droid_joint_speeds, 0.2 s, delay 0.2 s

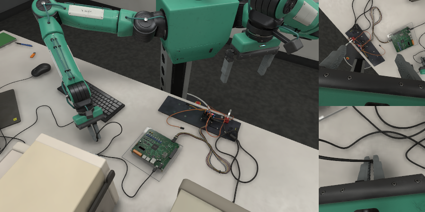R joints 55 110 -83 123 84 -36 -8, 388 -551 28, 43 9 -90, 39 -92 9, 8. L joints 110 -1 -71 65 -79 115 -109, 571 -85 416, 0 0 -100, 0 -100 0, 110. Torso joints 522. Camera 955 -455 806, -63 20 -75, 29 96 1

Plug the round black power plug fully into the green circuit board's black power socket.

[-0.02, -0.20, 0.13, -0.13, 0.08, -0.34, 0.07, 0.95, 0.00, 0.00, 0.00, 0.00, 0.00, 0.00, 0.00, 0.00, 0.000]
